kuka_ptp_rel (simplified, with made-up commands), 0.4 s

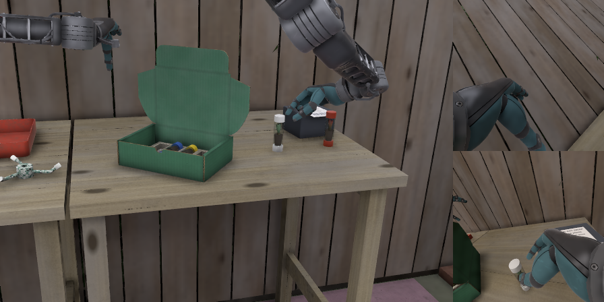R joints 28 32 -26 44 101 -85 -51, 467 -281 103, -54 54 -64, 71 71 1, 19, tips 15 23 124, 15 71 126, 7 43 74, -10 40 66. L joints -42 26 -39 133 -92 -70 92, 296 195 253, 64 29 -71, -65 -29 -70, 96, tips 15 12 123, 21 -106 124, 4 -106 125, -13 -107 122. Torso joints 560. Base. Camera -749 -751 458, 82 46 -34, 49 -87 3

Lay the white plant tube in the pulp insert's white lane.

R: PTP_REL {A1 0.01, A2 -0.25, A3 -0.04, A4 -0.30, A5 -0.10, A6 0.15, A7 -0.22}
R: GRIP(20.4)
R: SET_thumb({thumb_x -0.8, thumb_y -2.7, thumb_z 0.0})
R: SET_index({index_x -0.5, index_y 2.9, index_z 0.0})
